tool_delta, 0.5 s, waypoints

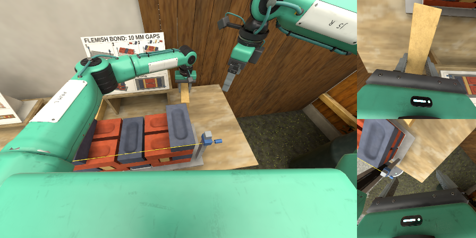R 192 275 358, -1 100 0, 57 0 82, 105. L 36 502 545, -1 100 0, -100 -1 -1, 46. Base. Head -1 56. Camera 735, 0 83 56, 100 0 0

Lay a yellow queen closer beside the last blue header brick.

R500499499500500501500 L528541379503501501490 B500500500
